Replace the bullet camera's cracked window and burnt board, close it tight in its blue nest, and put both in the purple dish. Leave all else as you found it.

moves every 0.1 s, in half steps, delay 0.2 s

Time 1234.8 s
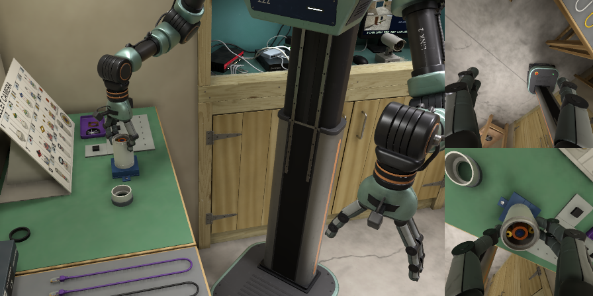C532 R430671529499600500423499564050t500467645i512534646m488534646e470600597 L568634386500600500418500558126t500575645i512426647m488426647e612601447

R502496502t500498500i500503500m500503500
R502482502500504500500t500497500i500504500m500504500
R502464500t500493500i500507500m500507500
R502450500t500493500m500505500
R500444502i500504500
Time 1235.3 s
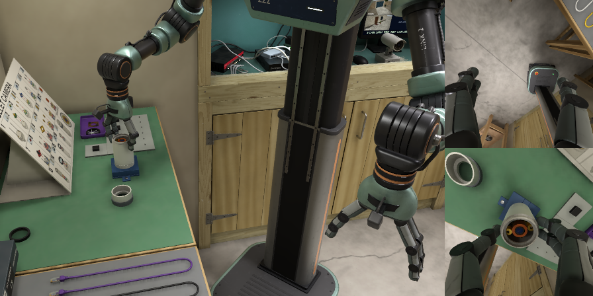C532 R430667529499600500424499565060t500462645i512538646m488539647e469599598 L568634387500600500418500558126t500575645i512426647m488426647e612601447

R500446502t500498501
R502454502
R502470502
hold
hold
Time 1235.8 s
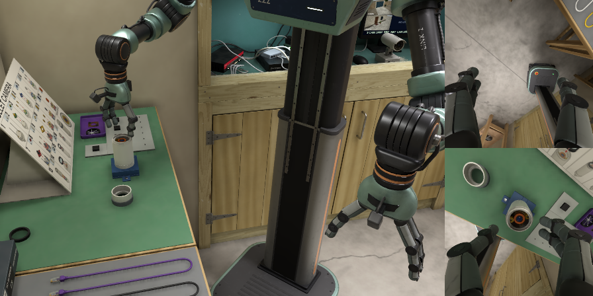C532 R430656529499600501424499565068t500457646i512542646m488542646e461592602 L568634387500600500418500558126t500575645i512426647m488426647e612601447

hold
hold
hold
R500498500
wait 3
B501500503
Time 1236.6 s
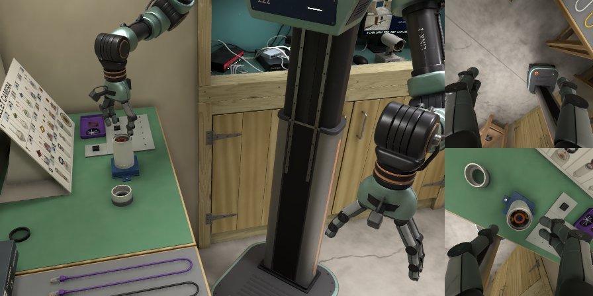C532 R430656529499600501424499565068t500457646i512542646m488542646e461592602 L568634387500600500418500558126t500575645i512426647m488426647e612601447

B503499511
B506497524
B509496537
B512495549
B516494559
B518493568
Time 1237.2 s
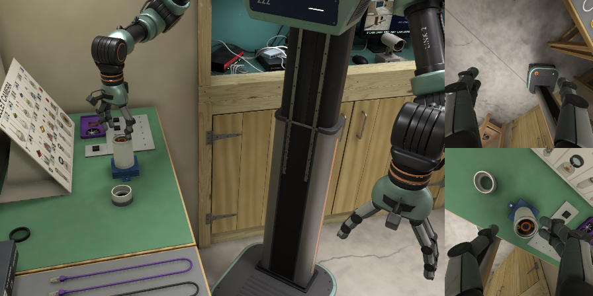C532 R429656517499600500419499559068t500457646i512542646m488542646e453592590 L578633386500600500414500551126t500575645i512426647m488426647e618601451

B519493573
B520493578
B521493580
B521493580
B520493578
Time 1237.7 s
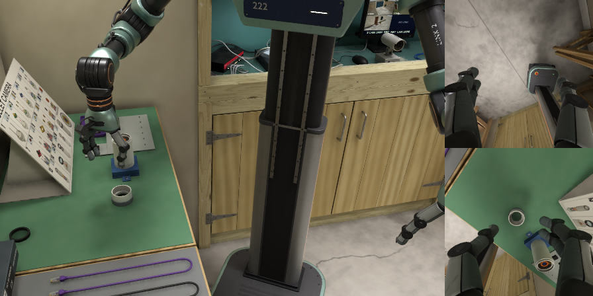C532 R431656478499600500407499537068t500457646i512542646m488542646e435592553 L608634389500600500404500528126t500575645i512426647m488426647e631601462

B518494573
B517494568
B515495558
B512495549
B509496536
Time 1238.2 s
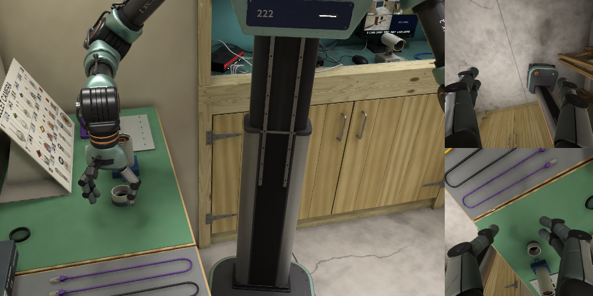C532 R443656443499600500401499513068t500457646i512542646m488542646e429592521 L636634399500600500400500504126t500575645i512426647m488426647e640601474

B506497524
B503499510
hold
hold
R476508516 B500500500
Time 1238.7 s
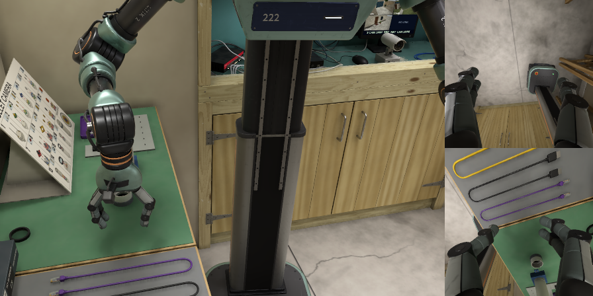C532 R452656427499600500400499501068t500457646i512542646m488542646e429592503 L649634406500600500400500492126t500575645i512426647m488426647e644601482

R449520529
R423532542
R410538549500500500500
R406538552
R406538552500498502500
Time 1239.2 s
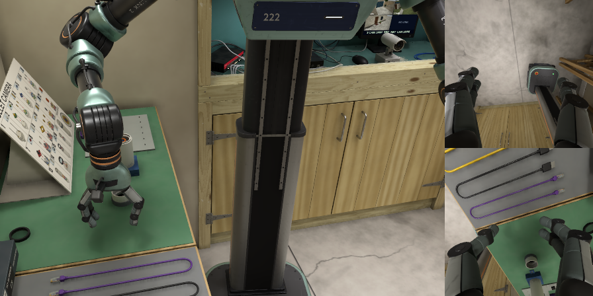C532 R441661433499600500400499501068t500457646i512542646m488542646e417575506 L649634406500600500400500492126t500575645i512426647m488426647e644601481

R406538552
R408538553
R408538551
R406538548
R399534540500498502500
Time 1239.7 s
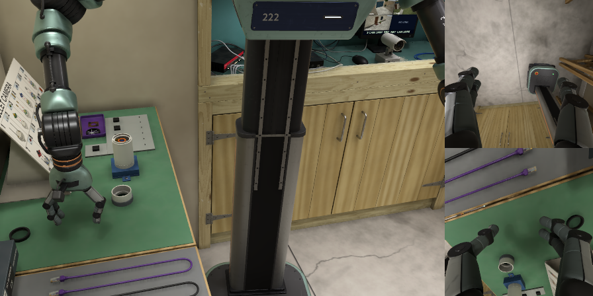C532 R416671446498600500400498500068t500457646i512542646m488542646e409558504 L649634406500600500400500492126t500575645i512426647m488426647e644601481

R395528527
R392524517
R398522511500500502500
R413520509
R435514507
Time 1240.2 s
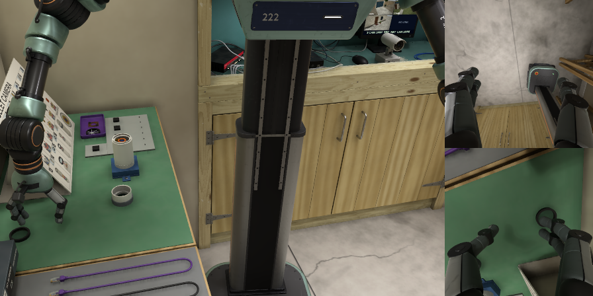C532 R389680454498600500400498500068t500457646i512542646m488542646e413568507 L649633407500600500400500492126t500575645i512426647m488426647e644601481

R465506506
R487500505
hold
hold
hold
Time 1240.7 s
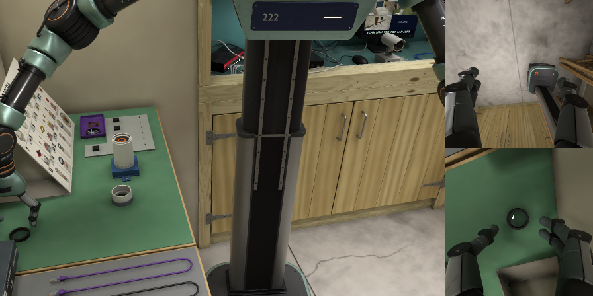C532 R377683455497600500400497500068t500457646i512542646m488542646e416574505 L649634406500600500400500492126t500575645i512426647m488426647e644601481

hold
hold
R502496500
hold
hold
hold
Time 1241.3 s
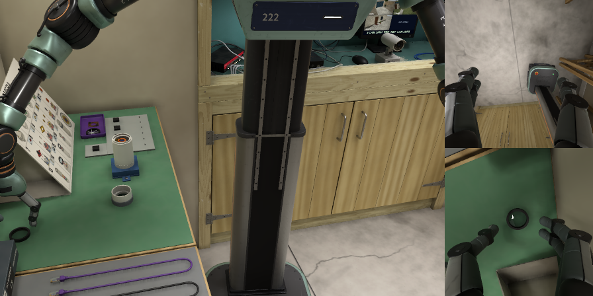C532 R377682455497600500400497500068t500457646i512542646m488542646e415573505 L649634406500600500400500492126t500575645i512426647m488426647e644601481

Rt500498501i500502501m500502501
Rt500490502i500509502m500509502
Rt500481502i500521502m500519502
Rt500473499i500526500m500523500
R502498502t500480499i500520499m500523498
Rt500488498i500514498m500515498
Rt500493498
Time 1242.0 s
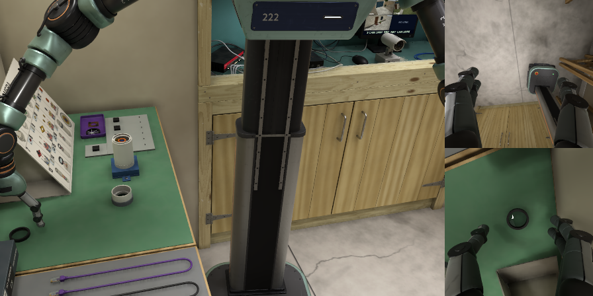C532 R377682455497600500400497500112t500435647i512565648m488562649e415573505 L649634406500600500400500492126t500575645i512426647m488426647e644601481

Rt500496499i500503499
hold
R500504502t500511500i500492500m500492500
R500514502t500513500i500488500m500488500
R502520502i500489500m500489500
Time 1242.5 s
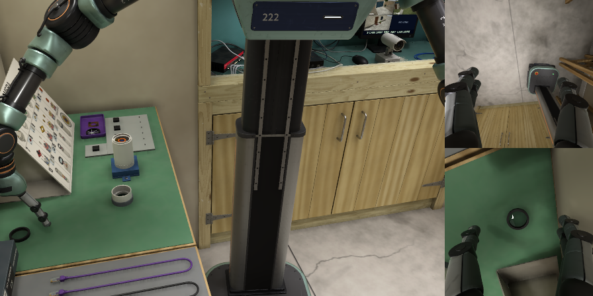C532 R377683455497600500400497500126t500425645i512573647m488574647e415574505 L649634406500600500400500492126t500575645i512426647m488426647e644601481

R502520502t500508499i500490499m500490499
R502516502t500506500i500490500m500489500
Rt500506500i500489500m500489500
Rt500506500i500488500m500488500
Rt500507500i500489498m500489498
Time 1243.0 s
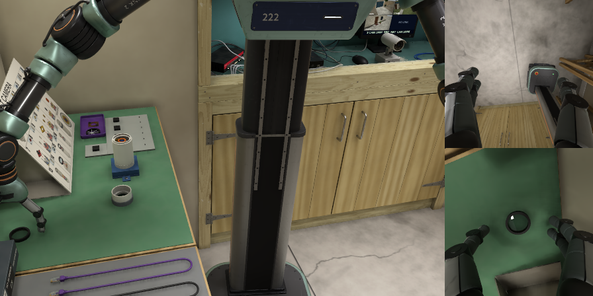C532 R377688455497600500400497500094t500442646i512554647m488554647e419580503 L649634406500600500400500492126t500575645i512426647m488426647e644601481

Rt500507500i500489493m500489493
Rt500508500i500488487m500488487
Rt500508497i500495493m500495493
Rt500509494i500496493m500496493
Rt500509491i500497495m500497495
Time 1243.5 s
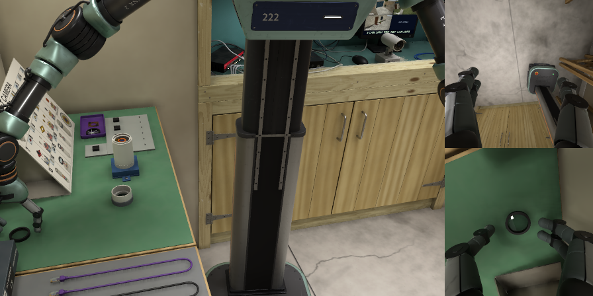C532 R377688455497600500400497500065t500453645i512536637m488536637e419580503 L649634406500600500400500492126t500575645i512426647m488426647e644601481

Rt500508491
Rt500504494
Rt500503495
Rt500502496
Rt500502502i500498500m500498500
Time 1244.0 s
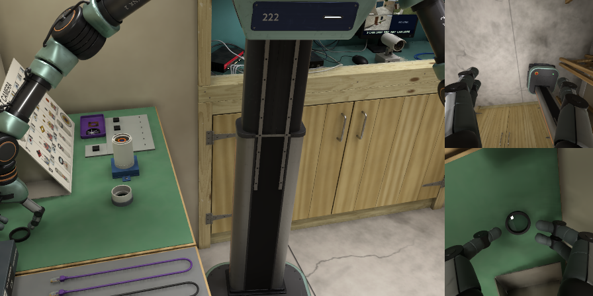C532 R377688455497600500400497500051t500464634i512533632m488533632e419580503 L649634406500600500400500492126t500575645i512426647m488426647e644601481

Rt500499502i500501500m500501500
Rt500501500i500499500m500499500
Rt500501496i500501500m500501500
Rt500501497
hold
R502506502
R506520503
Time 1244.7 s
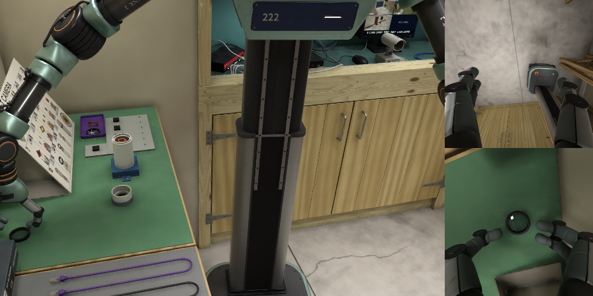C532 R377688455497600500400497500049t500466631i512533632m488533632e419580503 L649634406500600500400500492126t500575645i512426647m488426647e644601481

R506530505
R504530502
R502522502
R502510502
hold
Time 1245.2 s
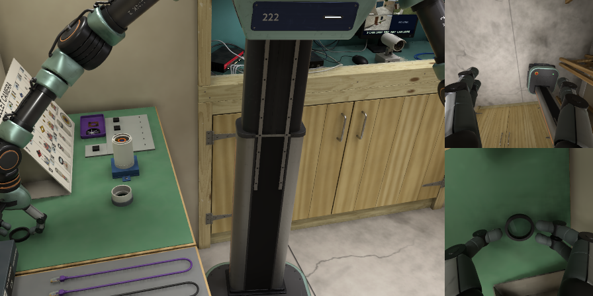C532 R378694455497600500400497500049t500466631i512533632m488533632e423586499 L649634406500600500400500492126t500575645i512426647m488426647e644601481

hold
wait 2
Rt500504499i500496499m500496499
Ri500495499m500495499
hold
Rt500502499i500494499m500494499
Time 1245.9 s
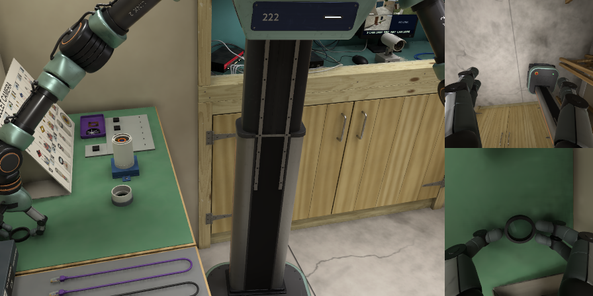C532 R378695455497600500400497500044t500469630i512530631m488530631e423586499 L649634406500600500400500492126t500575645i512426647m488426647e644601481

Rt500505500
Rt500505498i500499499m500499499
Ri500499499m500499499
Rt500505498
Ri500497499
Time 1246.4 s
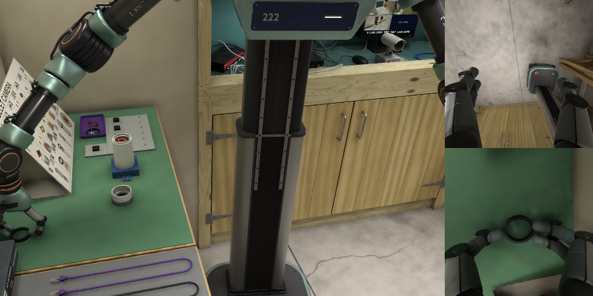C532 R378694455497600500400497500040t500471630i512529631m488528631e423586499 L649634406500600500400500492126t500575645i512426647m488426647e644601481

Rm500497499
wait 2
R500486502
R500476502
R500470502
R506470503
R512462499
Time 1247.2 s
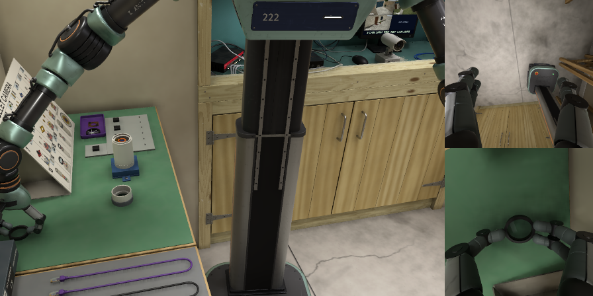C532 R378692455497600500400497500040t500471630i512529631m488528631e421583502 L649634406500600500400500492126t500575645i512426647m488426647e644601481

R528458499
R557462498500498500500
R585468497
R603470497
R607472495
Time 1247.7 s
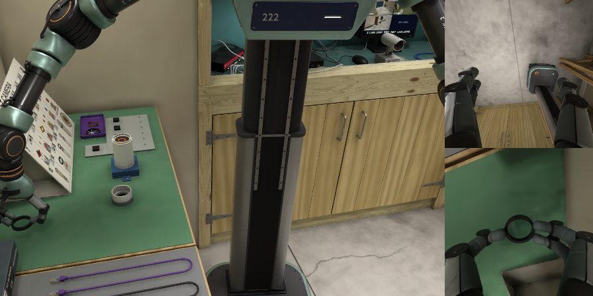C532 R386683454496600500400496499040t500471630i512529631m488528631e414570508 L649633406500600500400500492126t500575645i512426647m488426647e644601481

R609474494
R609474494
R607474495
R605474497
R605474497
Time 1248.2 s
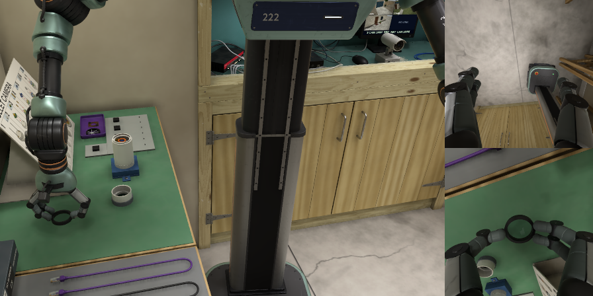C532 R411677453496600500400496499040t500471630i512529631m488528631e410561508 L649634406500600500400500492126t500575645i512426647m488426647e643601481

R605474495
R605476495
R605476495
R605474495
R605474495
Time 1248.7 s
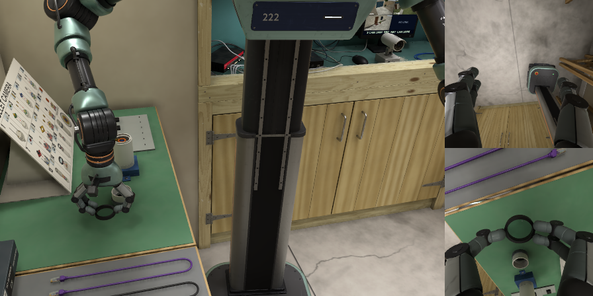C532 R441670451497600500400497499040t500471630i512529631m488528631e418575516 L649634406500600500400500492126t500575645i512426647m488426647e644601481

R605474495
R599476495
R583480497
R564486499t500503500
R536492502
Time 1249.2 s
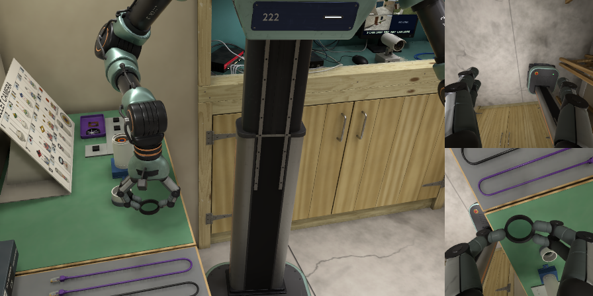C532 R467664449497600500400497499040t500471630i512529631m488528631e446600524 L649634406500600500400500492126t500575645i512426647m488426647e643601481

hold
hold
hold
hold
hold
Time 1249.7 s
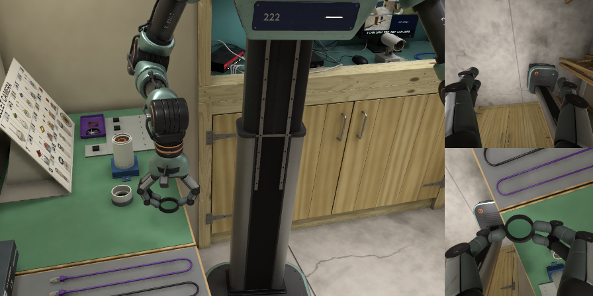C532 R473663449497600500400497499040t500471630i512529631m488528631e454604525 L649634406500600500400500492126t500575645i512426647m488426647e643601481

R500500502
R498502502
hold
hold
hold
